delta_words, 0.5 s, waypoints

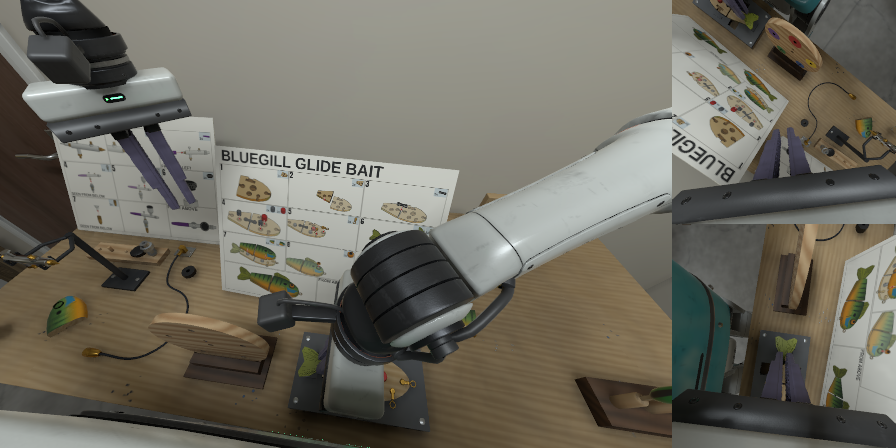R -14 389 85, -24 97 4, 13 0 99, 6. L -253 231 283, 0 100 0, -80 0 -60, 13. Base. Head 7 46. Camera 458, 0 72 69, 100 0 0

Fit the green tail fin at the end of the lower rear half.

R left 1 down 14 near 1 tipaway 0 open 1 L right 0 B500500500 E499500
